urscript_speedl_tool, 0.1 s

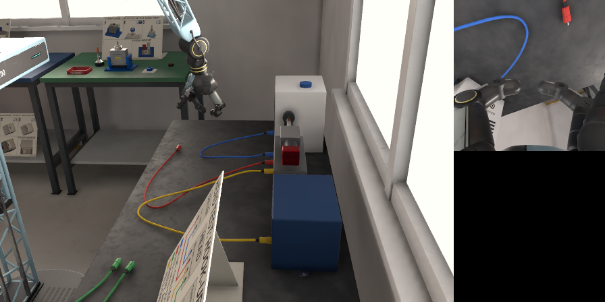R -90 603 1585, 12 97 20, -75 -4 65, 27, tips 0 -26 158, 30 125 157, 0 24 160, -30 124 158. Camera 749, -2 43 90, 100 4 0

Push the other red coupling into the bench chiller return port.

speedl(in_tool([0.186, 0.165, 0.050, -0.41, -0.19, -0.93]), a=5)
rq_move(210)
set_thumb([0.000, 0.000, 0.000])
set_index([0.000, 0.000, 0.000])
set_middle([0.000, 0.000, 0.000])
set_ring([0.000, 0.000, 0.000])
